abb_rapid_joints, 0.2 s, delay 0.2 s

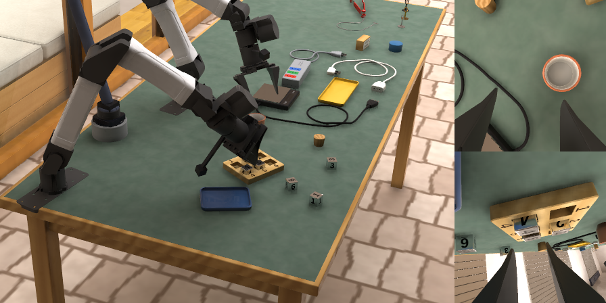R joints 32 25 100 13 61 -26, 443 16 56, 24 72 -65, -94 34 3, 37. L joints -18 -26 139 45 75 116, 330 300 98, 42 -14 -90, -71 -67 -23, 75. Camera 1234 -1470 1047, -43 75 -50, 86 51 3
T_ROB_R: MoveAbsJ [31.9,24.8,99.8,13.4,60.7,-26.1], vmax, fine, tool0;
T_ROB_R: g_MoveTo 37.0;
T_ROB_L: MoveAbsJ [-17.5,-25.8,138.8,45.0,75.2,115.9], vmax, fine, tool0;
T_ROB_L: g_MoveTo 75.0;

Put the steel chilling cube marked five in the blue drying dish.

T_ROB_R: MoveAbsJ [34.7,30.2,99.1,5.6,63.3,-24.2], vmax, fine, tool0;
